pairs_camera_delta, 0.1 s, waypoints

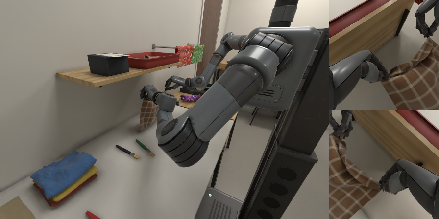R 19 -149 1017, -67 44 60, -68 -70 -23, 0, tips 14 39 124, 24 50 125, 6 52 126, -13 48 121. L -105 -70 844, -52 33 79, 30 94 -19, 0, tips 11 -54 118, 23 -37 118, 6 -59 129, -13 -48 121. Base. Camera 1317, 2 -90 -43

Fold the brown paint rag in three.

R: position x=+0 y=-1 z=+0 thumb thumb_x=+9 thumb_y=+43 thumb_z=-25 index index_x=-2 index_y=-26 index_z=-14 middle middle_x=+0 middle_y=-15 middle_z=-9 ring ring_x=+0 ring_y=+0 ring_z=+0 | L: position x=+0 y=+0 z=+0 rotation rx=+0.0 ry=+0.0 rz=-0.1 thumb thumb_x=+12 thumb_y=-26 thumb_z=-18 index index_x=-1 index_y=+7 index_z=-5 middle middle_x=+0 middle_y=+24 middle_z=-13 ring ring_x=+0 ring_y=+0 ring_z=+0 | base forward=+1 left=+0 turn_left=+0.0
